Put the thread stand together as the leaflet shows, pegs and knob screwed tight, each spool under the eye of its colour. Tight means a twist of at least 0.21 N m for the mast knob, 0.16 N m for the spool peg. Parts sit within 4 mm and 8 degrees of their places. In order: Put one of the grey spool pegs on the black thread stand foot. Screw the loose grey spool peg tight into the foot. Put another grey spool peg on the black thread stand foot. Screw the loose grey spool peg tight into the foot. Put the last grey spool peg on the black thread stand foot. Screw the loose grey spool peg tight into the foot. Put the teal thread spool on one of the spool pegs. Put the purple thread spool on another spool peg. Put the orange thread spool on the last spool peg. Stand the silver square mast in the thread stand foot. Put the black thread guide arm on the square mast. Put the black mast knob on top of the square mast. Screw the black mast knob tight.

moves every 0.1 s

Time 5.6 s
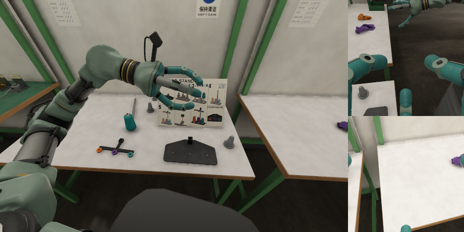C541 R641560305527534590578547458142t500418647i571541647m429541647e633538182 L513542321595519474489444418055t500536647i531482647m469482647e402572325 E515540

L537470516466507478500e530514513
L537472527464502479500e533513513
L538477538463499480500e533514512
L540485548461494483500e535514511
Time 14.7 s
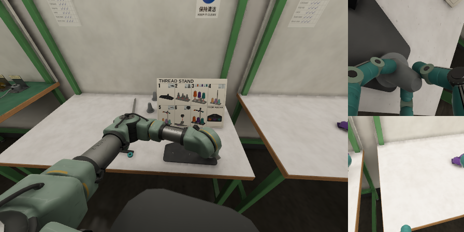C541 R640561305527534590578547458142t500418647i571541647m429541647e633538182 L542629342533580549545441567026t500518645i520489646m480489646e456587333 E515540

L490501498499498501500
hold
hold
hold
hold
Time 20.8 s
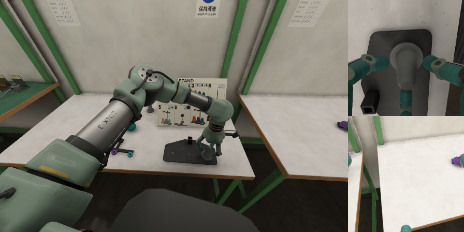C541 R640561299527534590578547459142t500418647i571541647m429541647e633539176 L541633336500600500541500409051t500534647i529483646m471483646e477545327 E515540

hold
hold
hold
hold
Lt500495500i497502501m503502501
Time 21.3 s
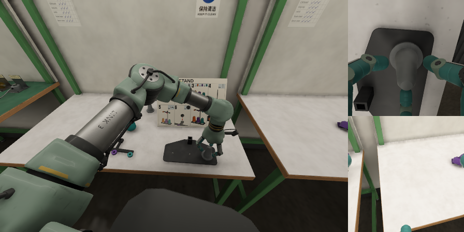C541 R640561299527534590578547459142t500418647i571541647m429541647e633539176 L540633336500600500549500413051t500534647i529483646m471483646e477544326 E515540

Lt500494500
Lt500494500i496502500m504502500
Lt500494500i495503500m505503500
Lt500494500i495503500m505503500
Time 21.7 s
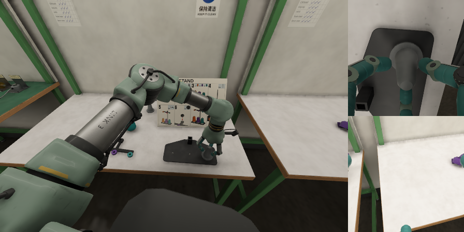C541 R640561299527534590578547459142t500418647i571541647m429541647e633539176 L541633336500600500548500412040t500526647i525486647m475486647e477544326 E515540

Lt500494500i495503500m505503500
Lt500494500i495503500m505503500
Lt500494500i495503500m505503500
Lt500499500i495503500m505503500
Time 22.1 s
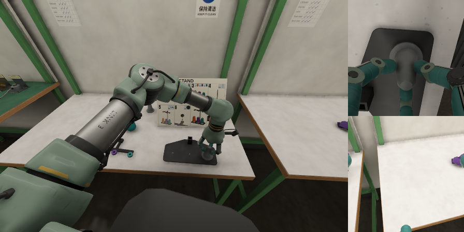C541 R640561299527534590578547459142t500418647i571541647m429541647e633539176 L541633336500600500548500412026t500520647i519489647m481489647e477544326 E515540

L499498500i495503500m505503500
Lt500498499i499501499m502501499
Lt500491497i492504496m508504496
Lt500485494i486508492m515508492
Lt500482491i481511489m520511488
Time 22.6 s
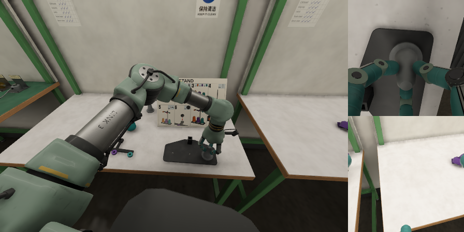C541 R640561299527534590578547459142t500418647i571541647m429541647e633539176 L541633336500600500548500412021t500518647i516491646m483490647e477544326 E515540

L499499500501503499500
L499499500501522499500
L499499500500544499500t500484492
L498500500500563500500
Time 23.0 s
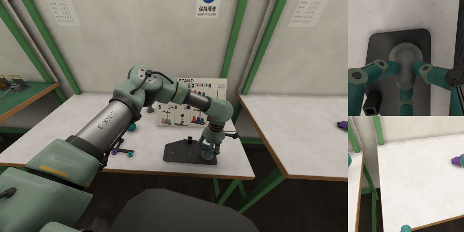C541 R640561299527534590578547459142t500418647i571541647m429541647e633539176 L541633336500600500525500403021t500518647i515491646m483491647e476546327 E515540

L499500500500572500500
L499501500500575500500
L499501500500576500500
L499501500501576500500
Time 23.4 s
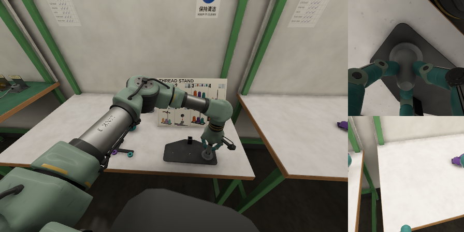C541 R640561299527534590578547459142t500418647i571541647m429541647e633539176 L541633336500600500449500414021t500518647i516491646m483491646e474553329 E515540

L499501500501576500500
L499501500501576500500
L499501500500577500500
L499501500500577500500
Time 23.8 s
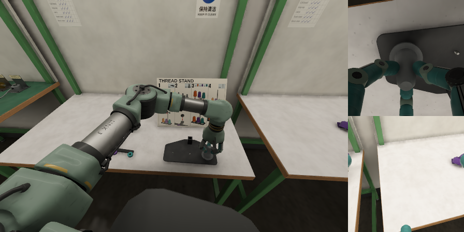C541 R640560305527534590578547458142t500418647i571541647m429541647e633538182 L541632343500600500402500478021t500518647i516491646m483491646e472559336 E515540

L499501500500577500500
L499501500500576500500
L500501500500576500500
L500501500500576500500
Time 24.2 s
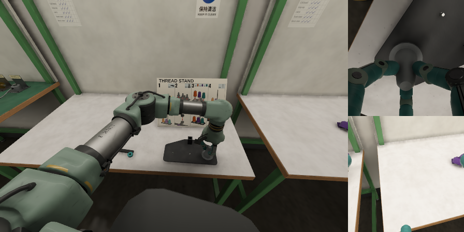C541 R640560305527534590578547458142t500418647i571541647m429541647e633538182 L541632343500600500417500555021t500518647i516491646m484491646e471565335 E515540

L500501499500577500500
L500501499500577500500
L500501499500577499500
L500501499500576499500
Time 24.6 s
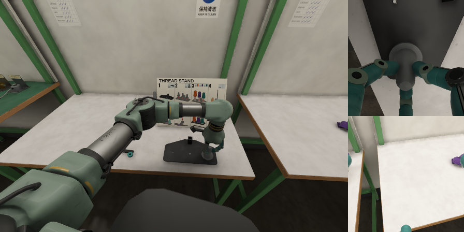C541 R640560305527534590578547458142t500418647i571541647m429541647e633538182 L541633343500600500483500599021t500518646i516491646m484491646e471571335 E515540

L500501499500576499500
L500501499501576500500
L500501499501577500500
L499501498501577500500t500485493i483513489
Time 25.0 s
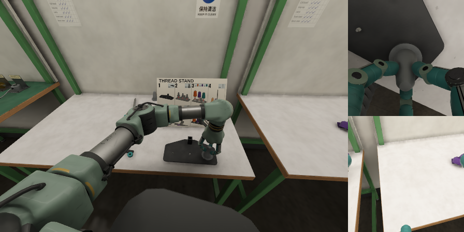C541 R640560305527534590578547458142t500418647i571541647m429541647e633538182 L541633343500600500559500580021t500517646i516490646m483490646e471577334 E515540

L499501498500577500500
L499501498500577500500
L499501499500573500500e506521492
L499501499500554500500
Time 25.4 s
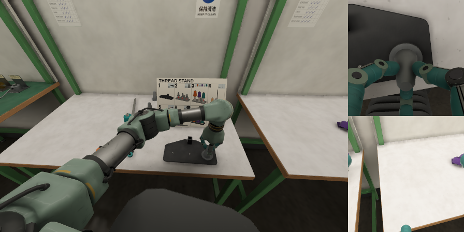C541 R640561299527534590578547459142t500418647i571541647m429541647e633539176 L541633336500600500599500514021t500518646i516491646m483491646e471583326 E515540

L499501499500532500500
hold
hold
hold
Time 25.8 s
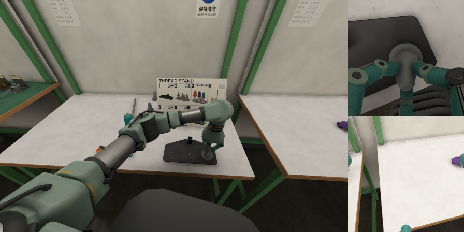C541 R640561299527534590578547459142t500418647i571541647m429541647e633539176 L541633337500600500600500495020t500518646i516491646m483491646e472585325 E515540

hold
L499500499t500488495i487509493m515508492
L499499499500499500500t500496499i496503498m505503498
L499499499500496500500t500501500i501500500m499500500
L499498499500492500500t500502500i502499500m499499500
L499498499500482500500t500503500i503499500m498499500
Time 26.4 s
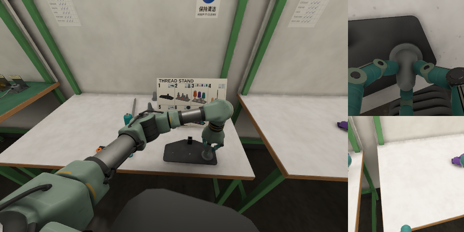C541 R640561299527534590578547459142t500418647i571541647m429541647e633539176 L541633336500600500600500497025t500520647i517490646m481490647e472585325 E515540

L499498498500470500500t500504500i503498500m497498500
L499498498500454500500t500506499i504498500m495497499
L499498498500441500500m497498499
L499499499500431500500t500502500m499499500
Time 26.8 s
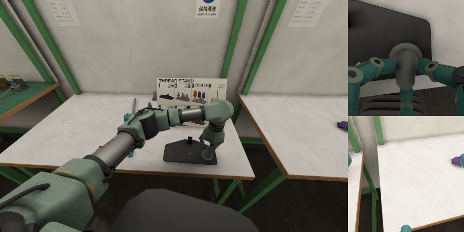C541 R640561299527534590578547459142t500418647i571541647m429541647e633539176 L541633336500600500593500537034t500526646i521488646m477488646e471582326 E515540

L499499499500427500500
L499499499500425500500i501499500e500485503
L499498499500425499500
L499498499500425499500
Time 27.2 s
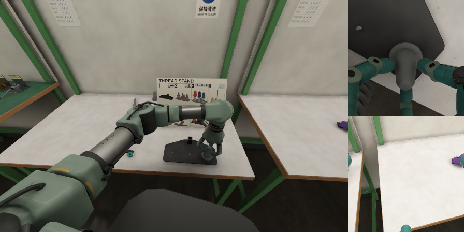C541 R640561299527534590578547458142t500418647i571541647m429541647e633539176 L541633336500600500540500592035t500526647i522487646m477487646e471576327 E515540

L499498499500424500500
L498499499500424500500
L498499500500424500500
L499499500500425500500
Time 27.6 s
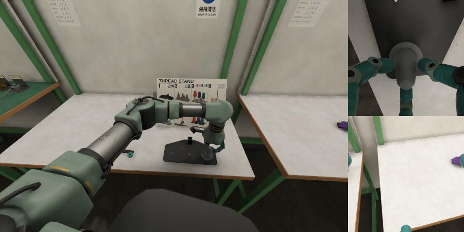C541 R640561299527534590578547459142t500418647i571541647m429541647e633539176 L541634336500600500462500592036t500526647i522487646m477487646e471571328 E515540

L499498500500425499500
L499498499500425499500
L499498499500424500500
L498498499499424500500
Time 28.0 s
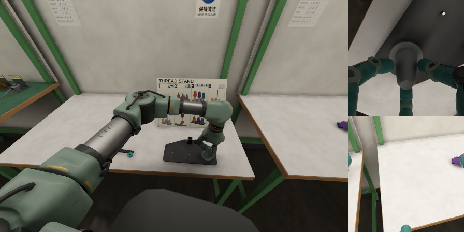C541 R640561299527534590578547459142t500418647i571541647m429541647e633539176 L541634336500600501407500537036t500526647i522487646m477487646e471565329 E515540

L499498499499424500500
L499499499500425499500
L499499499500425500500
L499499499500425500500
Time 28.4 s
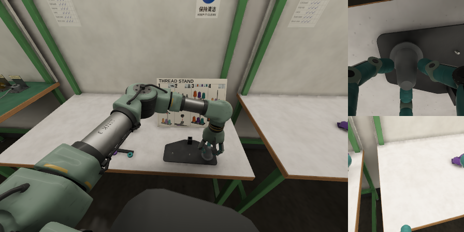C541 R640561299527534590578547459142t500418647i571541647m429541647e633539176 L541634336500600500409500459036t500526647i522487646m477487646e472558329 E515540

L499498500500424500500
L499498500500424500500
L498498500500424500500
L498499499500425499500
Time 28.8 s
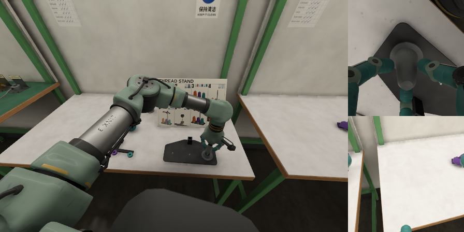C541 R640561299527534590578547459142t500418647i571541647m429541647e633539176 L541634336500600500466500406036t500526647i522487646m477487646e474552328 E515540

L498498499500428499500
L499499499500447499500
L499498499500469500500
L499499499500487500500
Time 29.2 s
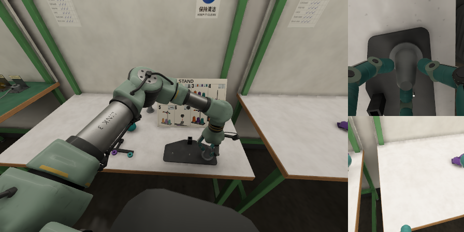C541 R640561299527534590578547459142t500418647i571541647m429541647e633539176 L541634336500600500528500404036t500526647i522487646m477487646e476546327 E515540

hold
hold
hold
Lt500495500i497502500m503502500
Li496502500m504502500
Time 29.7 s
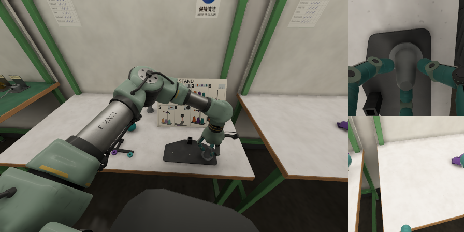C541 R640561299527534590578547459142t500418647i571541647m429541647e633539176 L541634336500600500532500405034t500525647i522487646m478488646e476546327 E515540

Lt500495500i496502500m504502500
L499498500t500495500i496502500m504502500
Lt500495500i496503500m504502500
Lt500499500m504502500
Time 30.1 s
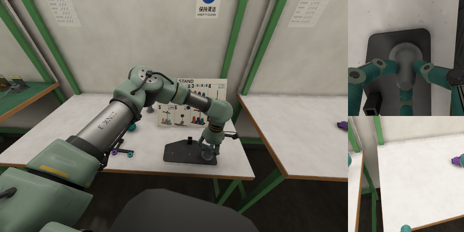C541 R640561299527534590578547459142t500418647i571541647m429541647e633539176 L541634336500600500532500405024t500519648i517490647m482490647e476546327 E515540

Lt500496499i497502499m503502499
Lt500490496i490506495m511506495
Lt500484492i484509490m517510490
Lt500483491i482510489m519511488
L499499499500503500500
L499499499500522500500i483510490m518510489
L499499499500543500500
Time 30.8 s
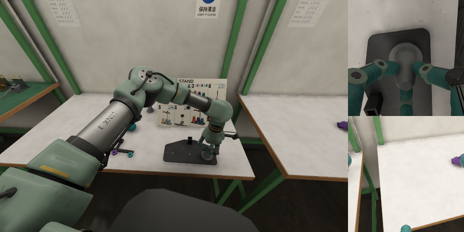C541 R640561299527534590578547459142t500418647i571541647m429541647e633539176 L541634336500600500528500404021t500517646i515490646m483491646e476546327 E515540

L498500499500561500500
L498500500501569500500
L498501500501572500500
L499501500500573500500
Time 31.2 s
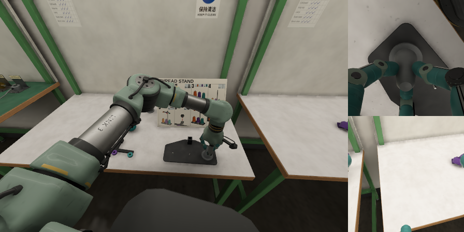C541 R640561299527534590578547459142t500418647i571541647m429541647e633539176 L541634336500600500462500408021t500517646i515490646m483491646e474553328 E515540

L499501500500574500500
L499501500500574500500
L499501500500574500500
L499501500500574500500
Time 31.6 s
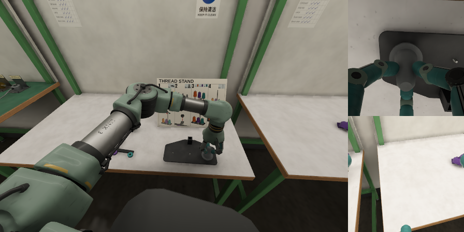C541 R640561305527534590578547458142t500418647i571541647m429541647e633538182 L541633343500600500408500462021t500518646i515490646m483491646e472559336 E515540

L499501500500574500500
L499501500500574500500
L500501500500574500500
L500501499500574500500
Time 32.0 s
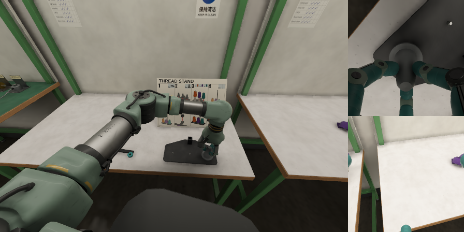C541 R640561305527534590578547458142t500418647i571541647m429541647e633538182 L541633343500600500408500538021t500518646i516490646m483491646e471565335 E515540

L500501499500574500500
L500501499500574499500
L500501499500574499500
L500501499500574499500
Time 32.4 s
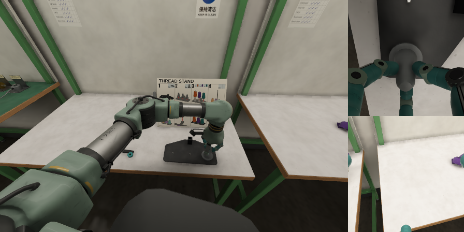C541 R640561305527534590578547458142t500418647i571541647m429541647e633538182 L541633343500600500462500592021t500517646i516490646m483491646e471571335 E515540

L500501498500574500500
L500501498500575500500
L500501498500575500500
L499501498500575500500
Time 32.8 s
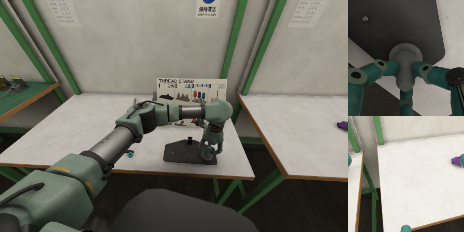C541 R640561305527534590578547458142t500418647i571541647m429541647e633538182 L541633343500600500538500592021t500517646i516490646m483491646e471576334 E515540

L499501498500574500500
L499501498500574500500t500485493i484512491m519509490
L499501498500574500500e504523492
L499501498500571500500
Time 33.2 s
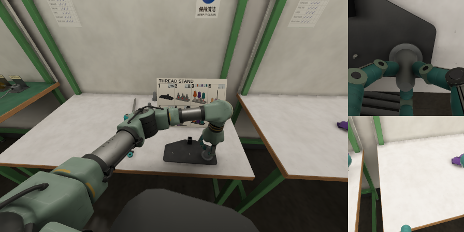C541 R640561299527534590578547459142t500418647i571541647m429541647e633539176 L541634336500600500592500538021t500517646i516490646m483491646e471582326 E515540

L499501498500552500500
L499501499500531500500
hold
hold
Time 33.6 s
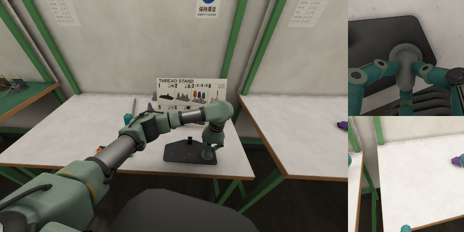C541 R640561299527534590578547459142t500418647i571541647m429541647e633539176 L541634336500600500600500494021t500517646i516490646m483491646e472585325 E515540

hold
hold
L498500499t500489495i488509493m515507493
L498499499500498500500t500496498i496503498m505503498
L498499499500496500500t500501500i501500500m499500500
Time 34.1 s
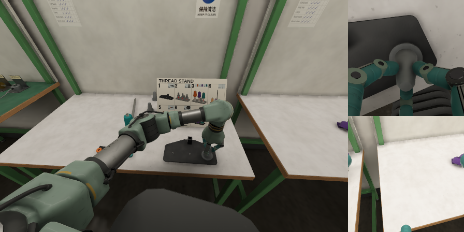C541 R640561299527534590578547459142t500418647i571541647m429541647e633539176 L541634337500600500600500493022t500519646i516490646m482491646e472585325 E515540

L499498499500492500500t500502500i502499500m498499500
L499498499500482500500t500503500i503498500m498498500
L499498499500470500500t500503500i503498500m497498500
L499498499500454499500t500505500i504497500m496497500
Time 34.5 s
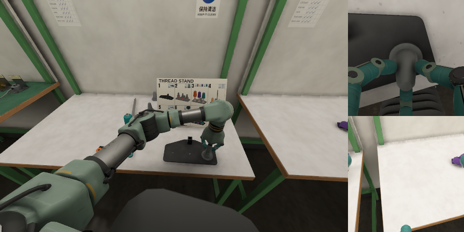C541 R640561299527534590578547459142t500418647i571541647m429541647e633539176 L541634336500600500599500513030t500522647i520488646m480489646e472584325 E515540

L499498499500440499500i503498500m498498500
L499498498500431499500m499499500
L499498499500427500500i501500501
L499499499500425500500
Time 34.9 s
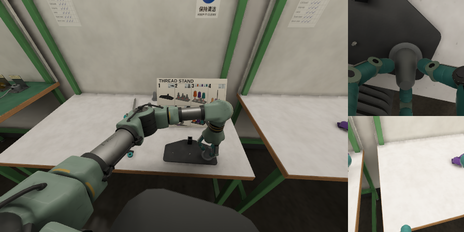C541 R640561299527534590578547459142t500418647i571541647m429541647e633539176 L541634336500600500567500575035t500526647i522487646m478487646e471579327 E515540

L499499499500425500500
L499499499499424500500
L499498499499424499500
L498498499500424500500e501485502
